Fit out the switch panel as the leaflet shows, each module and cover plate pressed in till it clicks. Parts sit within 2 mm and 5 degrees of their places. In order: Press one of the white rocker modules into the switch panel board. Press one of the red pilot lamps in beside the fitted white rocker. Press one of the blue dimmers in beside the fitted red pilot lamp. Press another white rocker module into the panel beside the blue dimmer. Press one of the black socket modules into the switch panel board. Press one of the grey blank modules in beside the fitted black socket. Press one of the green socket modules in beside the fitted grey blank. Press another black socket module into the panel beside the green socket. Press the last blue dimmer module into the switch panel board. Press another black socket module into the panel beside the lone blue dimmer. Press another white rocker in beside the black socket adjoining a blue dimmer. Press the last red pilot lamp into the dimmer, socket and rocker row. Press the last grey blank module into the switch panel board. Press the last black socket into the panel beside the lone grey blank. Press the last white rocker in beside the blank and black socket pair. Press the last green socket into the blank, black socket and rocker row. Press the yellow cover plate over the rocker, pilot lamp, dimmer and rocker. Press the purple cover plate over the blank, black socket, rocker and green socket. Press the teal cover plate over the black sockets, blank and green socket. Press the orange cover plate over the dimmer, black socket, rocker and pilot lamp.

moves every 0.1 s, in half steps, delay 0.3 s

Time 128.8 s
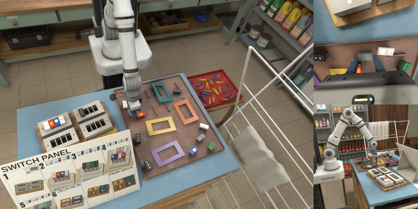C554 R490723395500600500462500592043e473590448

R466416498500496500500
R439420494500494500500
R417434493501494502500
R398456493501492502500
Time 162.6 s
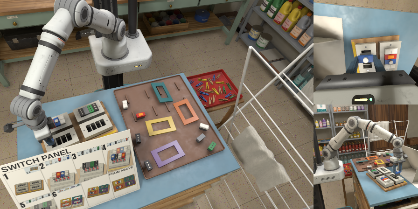C554 R408706346500600501448499585043e434609426

hold
hold
R498510501498500501500
R498520504
R498526504
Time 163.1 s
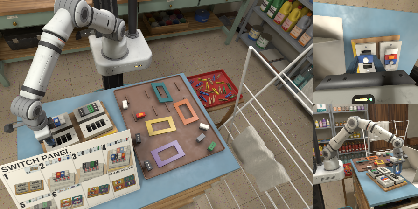C554 R408706346500600501448499585043e434609426

R498526501
R498530501
R498534501
R500540500
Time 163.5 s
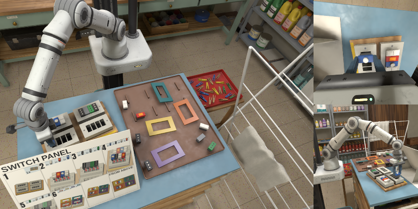C554 R408711346500600500448500585043e434610426

R501544502
R501534502
R501524502
hold
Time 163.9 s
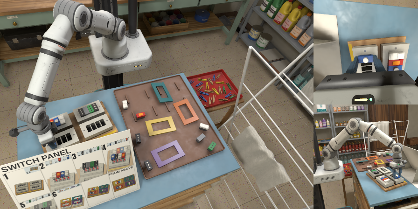C554 R408717346500600500448500585043e433613424

hold
R501510502
R501500502
R501496502
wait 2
